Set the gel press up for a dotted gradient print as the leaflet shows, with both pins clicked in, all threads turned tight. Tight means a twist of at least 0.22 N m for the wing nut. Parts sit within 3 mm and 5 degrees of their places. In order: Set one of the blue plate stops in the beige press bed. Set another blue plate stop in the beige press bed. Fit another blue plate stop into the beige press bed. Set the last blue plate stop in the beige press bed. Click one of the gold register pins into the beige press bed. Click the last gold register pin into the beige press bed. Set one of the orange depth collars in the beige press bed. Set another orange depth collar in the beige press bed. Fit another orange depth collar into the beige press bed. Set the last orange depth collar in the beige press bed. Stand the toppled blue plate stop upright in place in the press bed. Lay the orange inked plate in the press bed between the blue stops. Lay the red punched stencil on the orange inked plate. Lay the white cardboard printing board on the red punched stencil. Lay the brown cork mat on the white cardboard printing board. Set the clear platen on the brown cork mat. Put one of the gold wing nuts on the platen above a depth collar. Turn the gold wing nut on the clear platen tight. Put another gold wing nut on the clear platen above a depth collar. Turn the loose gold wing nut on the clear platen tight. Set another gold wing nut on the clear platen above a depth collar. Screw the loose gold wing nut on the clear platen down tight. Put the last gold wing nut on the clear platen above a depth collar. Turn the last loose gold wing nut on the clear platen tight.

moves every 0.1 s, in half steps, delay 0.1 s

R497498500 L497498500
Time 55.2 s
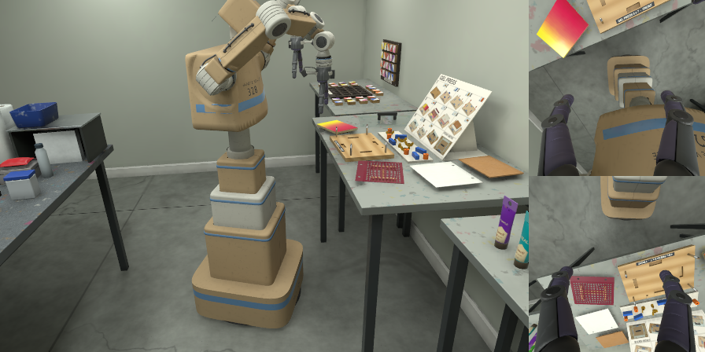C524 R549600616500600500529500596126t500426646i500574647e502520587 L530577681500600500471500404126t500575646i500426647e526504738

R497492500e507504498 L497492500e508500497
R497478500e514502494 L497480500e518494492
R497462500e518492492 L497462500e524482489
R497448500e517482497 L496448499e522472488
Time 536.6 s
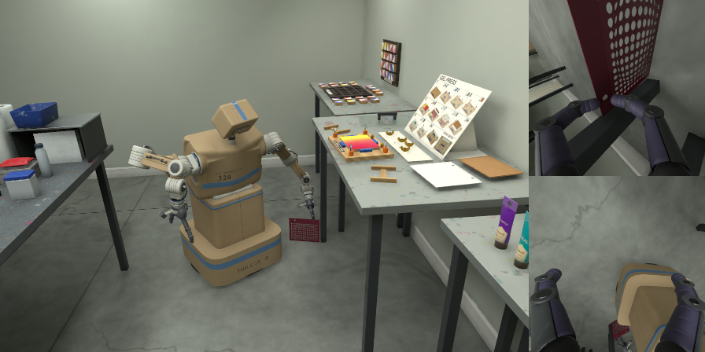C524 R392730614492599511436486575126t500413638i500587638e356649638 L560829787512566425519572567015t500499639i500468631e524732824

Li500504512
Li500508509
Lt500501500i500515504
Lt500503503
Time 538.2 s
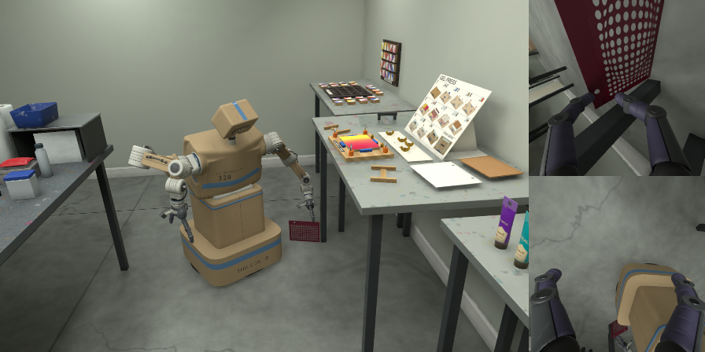C524 R392730614492599511436486575126t500413638i500587638e356649638 L559829786512565425519573566031t500505645i500457649e524732824

Lt500524488
Lt500519486
Lt500509491i500501499
Lt500497502i500521498
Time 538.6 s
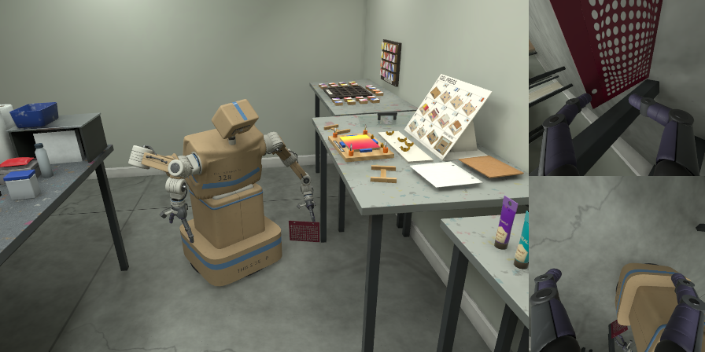C524 R392730614492599511436486575126t500413638i500587638e356649638 L559830787512566426519572567058t500528635i500453647e524732824

Lt500508507i500504499
Lt500505501i500511484
Lt500506498i500504485
Lt500501496i500505487
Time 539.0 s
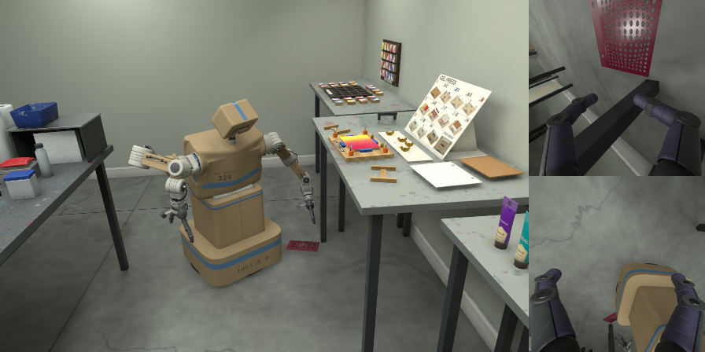C524 R392730614492599511436486575126t500413638i500587638e356649638 L559830787512566426519572567054t500534638i500464644e524732824

Lt500499497i500501495
hold
Lt500495500i500506497
Lt500484497i500524489
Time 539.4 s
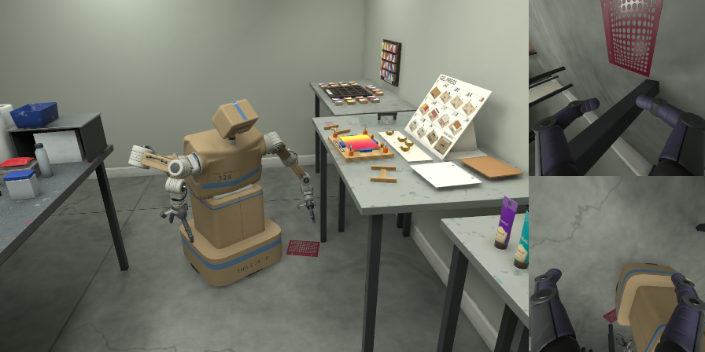C524 R392730614492599511436486575126t500413638i500587638e356649638 L559830787512566426519572567049t500534633i500469631e524732824

Lt500499498i500499500
Lt500502497
hold
hold
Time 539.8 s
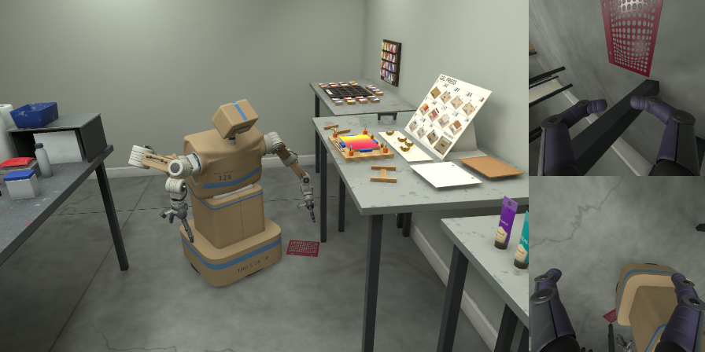C524 R392730614492599511436486575126t500413638i500587638e356649638 L559830787512566426519572567036t500529631i500476629e524732824

Lt500501500
L499500499
L488508492511502502500
L477514484526504505500
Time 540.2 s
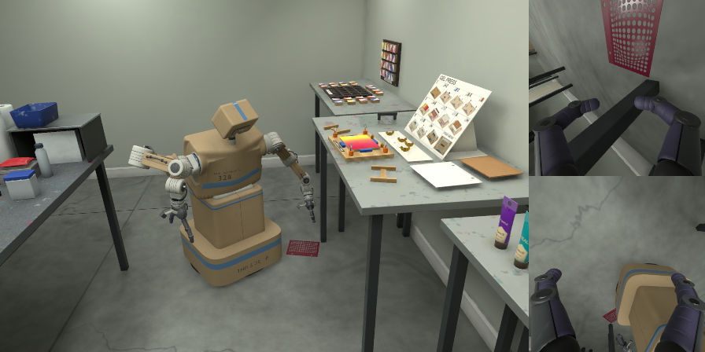C524 R392730614492599511436486575126t500413638i500587638e356649638 L559830786512566426519572567046t500532630i500469630e524732824

L472518480533506506500
L469520477536506506500
L469520477536506506500
L468520479536506506500
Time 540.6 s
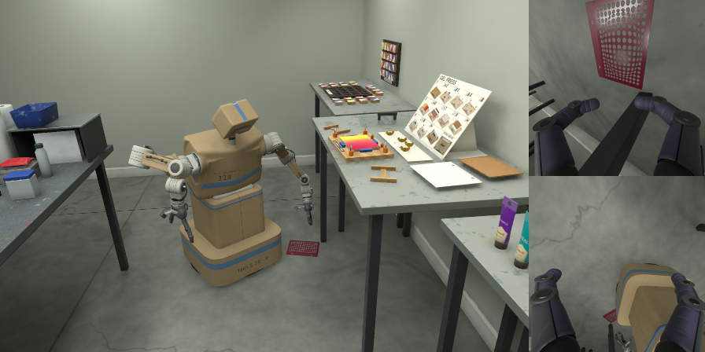C524 R392730614492599511436486575126t500413638i500587638e356649638 L553835782506582443519555581046t500532630i500469630e520729828

L469522480536504506500
L469526477536504506500
L469528477536506506500
L474532478537504504500
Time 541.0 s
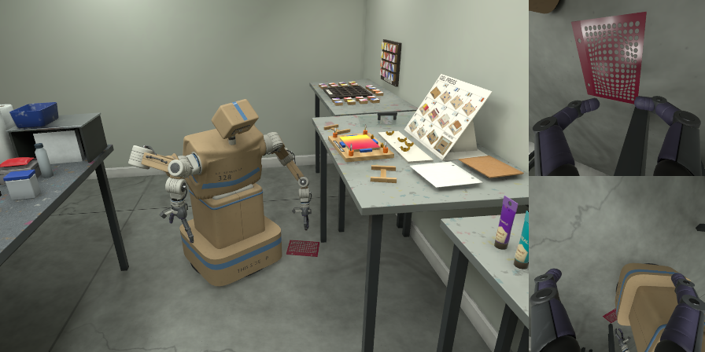C524 R392730614492599511436486575126t500413638i500587638e356649638 L546841778501594465520534592046t500532630i500469630e519731827

L479538478537504501500
L481544480535502500500
L486554479537502499500
L489560479537500496500
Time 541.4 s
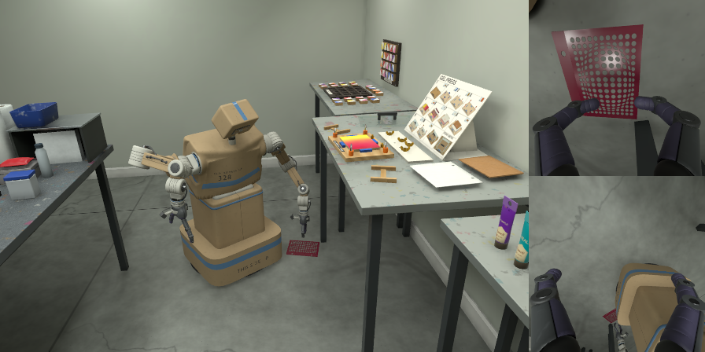C524 R392730614492599511436486575126t500413638i500587638e356649638 L542850775499599490522510597046t500532630i500469630e521739818

L495552482530500495500
L495540487521500495500
L498522493513500495500
hold
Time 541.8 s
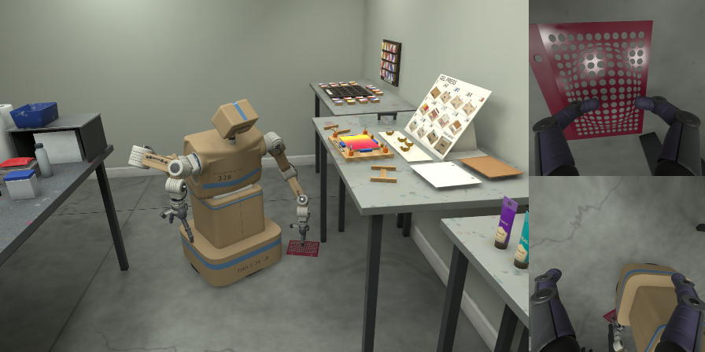C524 R392730614492599511436486575126t500413638i500587638e356649638 L541860772502600508522491597046t500532630i500469630e521748804

hold
hold
L500504500
L500508500
L500510500
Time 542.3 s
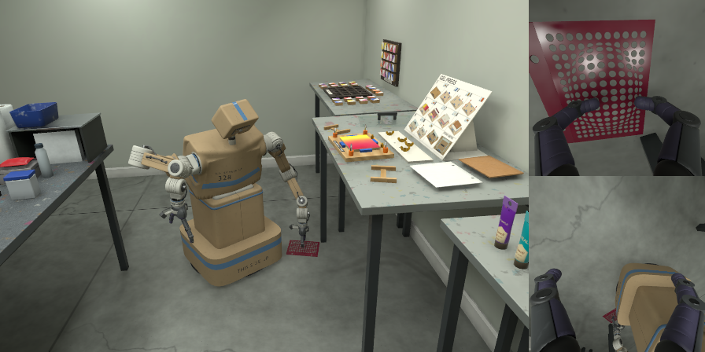C524 R392730614492599511436486575126t500413638i500587638e356649638 L541861772503599510522490597046t500532630i500469630e521749802

L499510501
L500510500
L500508500
L500504500
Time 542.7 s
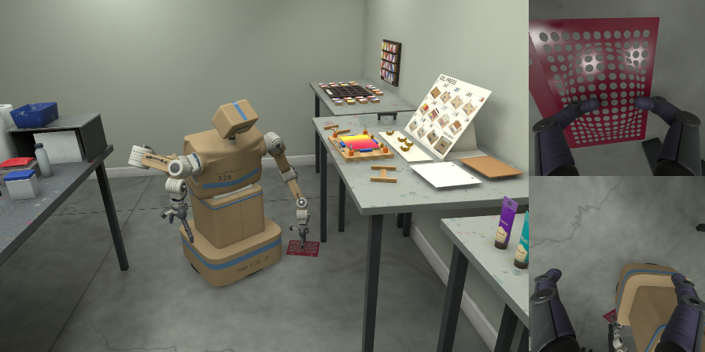C524 R392730614492599511436486575126t500413638i500587638e356649638 L541863772503599510522490597046t500532630i500469630e521750800

hold
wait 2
L500500500
L500502500
Li500499501
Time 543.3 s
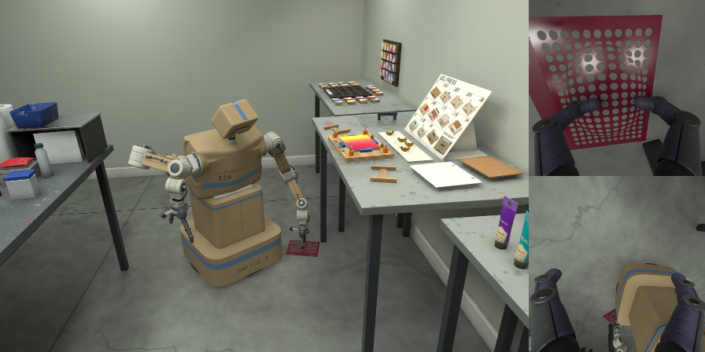C524 R392730614492599511436486575126t500413638i500587638e356649638 L541864772503600509522490597046t500532630i500469630e521751800

Li500499502
L500500503501500501500
hold
Li500498503
hold
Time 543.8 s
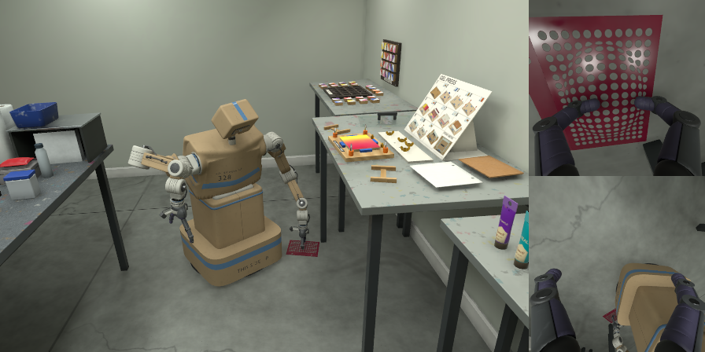C524 R392730614492599511436486575126t500413638i500587638e356649638 L541864772502600509522490597046t500532630i500470630e521751799

L500500497
L498502490
L499502486
L506502484i500496503
L515502487i500494503
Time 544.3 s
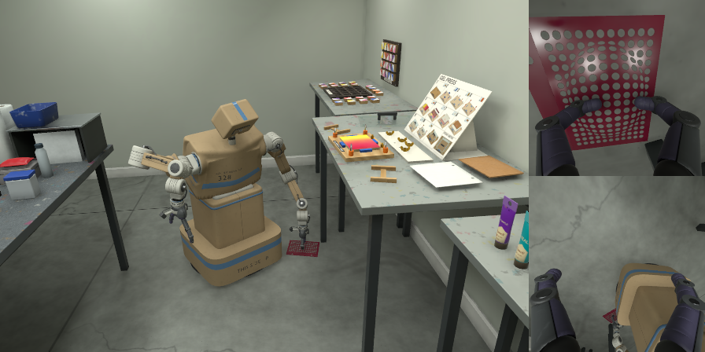C524 R392730613492599511436486575126t500413638i500587638e356649638 L541864770502599510522490597043t500532630i500472630e521751798

L524502489
L527502492i500493503
L528500493i500493503
L530500495i500493503
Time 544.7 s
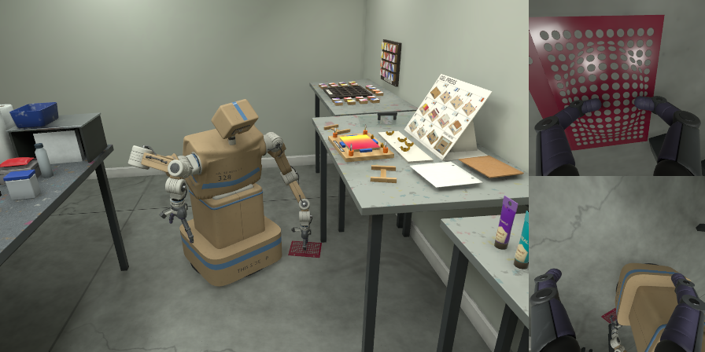C524 R392730613492599511436486575126t500413638i500587638e356649638 L545864768502600510523490597044t500532630i500471630e523751796

L530500495i500493503
L527500495
L528500493
L528502496i500495503
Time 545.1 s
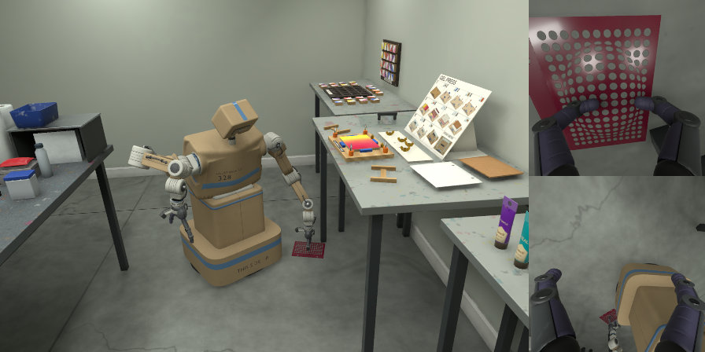C524 R392730613492599511436486575126t500413638i500587638e356649638 L550864767502600509523490597047t500532630i500468630e526751793

L528500496
L527500498
L528500496
L521500498i500497503
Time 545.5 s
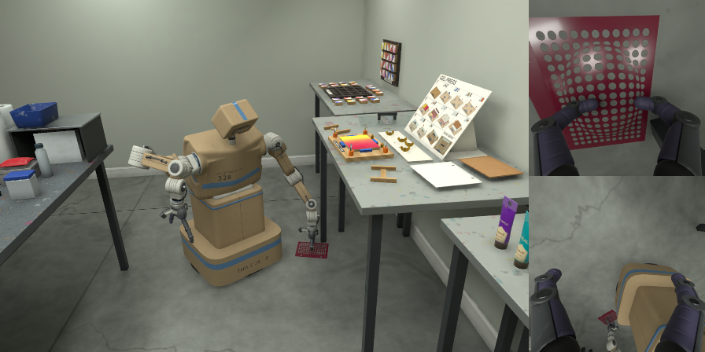C524 R392730613492599511436486575126t500413638i500587638e356649638 L555864766502600509523490597048t500532630i500467630e529751789

hold
Li500498503
hold
Li500499503
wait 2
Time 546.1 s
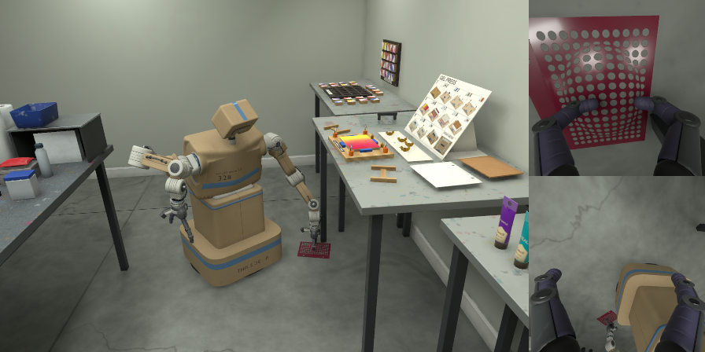C524 R392730613492599511436486575126t500413638i500587638e356649638 L558864766502600509523490597048t500532630i500467631e530751787

L497486489498500496500i500499502
L495474473497502492500
L488480445494506483500i500501499
L484492423489506476500i500502498
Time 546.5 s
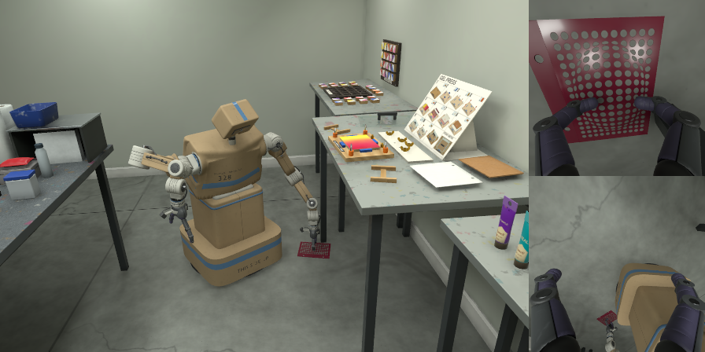C524 R392730614492599511436486575126t500413638i500587638e356649638 L558861762507599508523491597048t500532630i500467633e529751791

L480500416488506475500i500502498
L481502423489506476500
L488506445492506482500
L495510470494504489500
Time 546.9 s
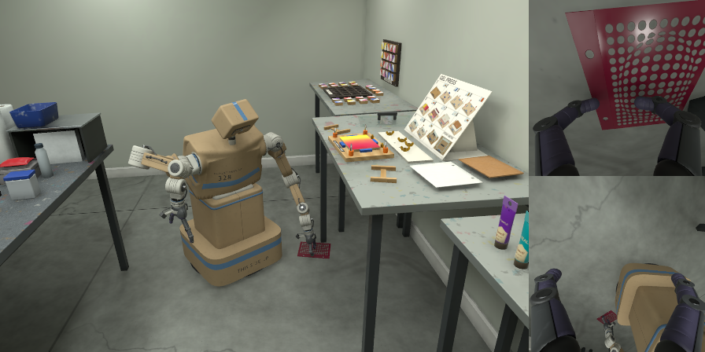C524 R392730613492599511436486575126t500413638i500587638e356649638 L554861745523597500526494596046t500532630i500469631e524753789

L497512489
L500510497
hold
L499500501
